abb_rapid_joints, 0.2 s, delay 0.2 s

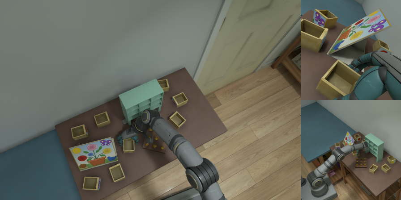R joints -6 58 11 60 34 62 -74, 548 227 37, -25 7 -97, 27 96 -1, 60, tips 13 4 104, 20 76 105, 5 76 105. Torso joints 493. Base. Camera 290 235 1098, 38 -16 -91, -34 -94 2
MoveAbsJ [-6.1,57.7,10.8,59.7,34.3,61.6,-74.1], vmax, fine, tool0;
g_MoveTo 59.7;
Set_thumb [12.7,3.7,104.4];
Set_index [20.1,76.3,105.5];
Set_middle [5.2,75.7,105.3];
Set_torso [492.9];
Set_base [0.0,0.0,0.0];

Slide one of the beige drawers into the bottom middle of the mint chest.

MoveAbsJ [-6.0,58.1,11.0,60.5,34.5,60.6,-74.8], vmax, fine, tool0;
g_MoveTo 46.9;
Set_thumb [12.8,8.4,104.4];
Set_index [20.1,67.8,105.5];
Set_middle [5.2,68.9,105.3];
